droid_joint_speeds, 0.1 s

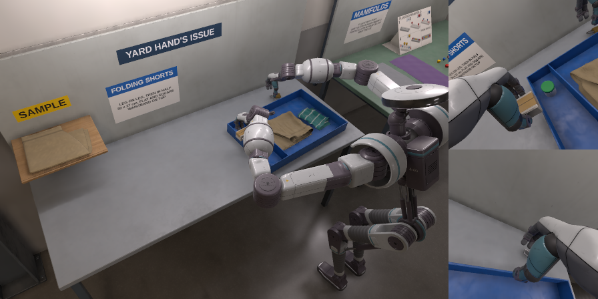R joints 117 21 -92 75 -127 76 -103, 943 -27 966, 1 0 -100, 96 -29 1, 64, tips 22 16 153, 30 100 155, 6 101 155. L joints 101 72 -71 113 61 -66 44, 730 376 989, 1 0 -100, -100 1 -1, 45, tips 21 -23 153, 30 -89 154, 6 -89 155. Torso joints 421. Base. Camera -302 1318 2328, 54 -42 -73, -59 -80 2

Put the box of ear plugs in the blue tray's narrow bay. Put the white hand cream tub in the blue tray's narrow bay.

[-0.04, 0.08, -0.02, -0.18, -0.02, -0.08, -0.04, 0.44, 0.000, 0.000, 0.000, 0.000, 0.000, 0.000, 0.000, 0.000, 0.000, -0.07, -0.10, 0.01, 0.21, -0.18, -0.13, 0.29, 0.74, 0.000, 0.000, 0.000, 0.000, 0.000, 0.000, 0.000, 0.000, 0.000, 0.004, 0.000, 0.000, 0.00]
